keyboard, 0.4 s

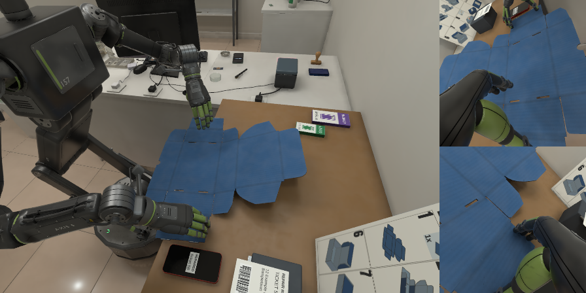R -135 596 270, 1 100 6, 100 -1 10, 96, tips 15 -13 122, 21 106 124, 4 111 124, -13 107 122, -28 104 102. L -116 515 658, -1 100 1, -30 -1 95, 96, tips 15 12 123, 21 -102 125, 4 -106 125, -12 -107 122, -28 -104 102. Base. Camera 609, -4 72 69, 100 6 0

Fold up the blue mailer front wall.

R> x6 index 0 -9 2 middle 1 -10 1
